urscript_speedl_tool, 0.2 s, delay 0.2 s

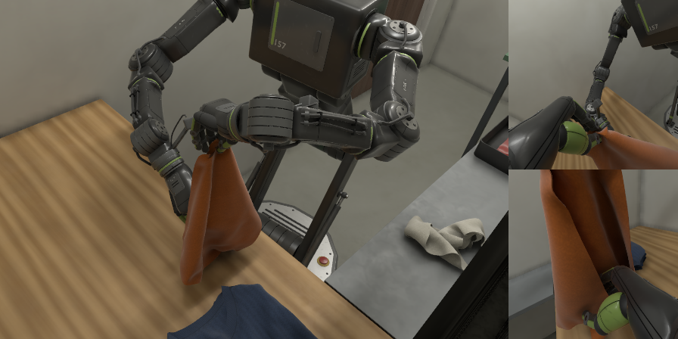R 23 819 755, 76 64 6, 8 0 -100, 25, tips 15 27 124, 21 67 125, 4 67 125, -12 68 121, -28 70 109. L 3 612 735, -13 97 20, 56 24 -79, 0, tips 15 -39 125, 22 -50 126, 7 -50 126, -13 -47 122, -28 -49 109. Base. Camera 964, 8 67 74, 99 -11 0

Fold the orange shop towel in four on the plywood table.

speedl(in_tool([0.000, 0.000, 0.000, 0.00, 0.00, 0.00]), a=5) # right
rq_move(223) # right
set_thumb([0.001, 0.014, 0.000]) # right
set_index([0.000, -0.015, 0.000]) # right
set_middle([0.000, -0.019, 0.000]) # right
set_ring([0.000, -0.015, 0.000]) # right
set_little([-0.001, -0.019, 0.000]) # right
speedl(in_tool([0.000, 0.000, 0.000, 0.00, 0.00, 0.00]), a=5) # left
rq_move(255) # left
set_thumb([0.000, 0.000, 0.000]) # left
set_index([0.000, 0.000, 0.000]) # left
set_middle([0.000, 0.000, 0.000]) # left
set_ring([0.000, 0.000, 0.000]) # left
set_little([0.000, 0.000, 0.000]) # left
set_base([0.000, 0.000, 0.00])
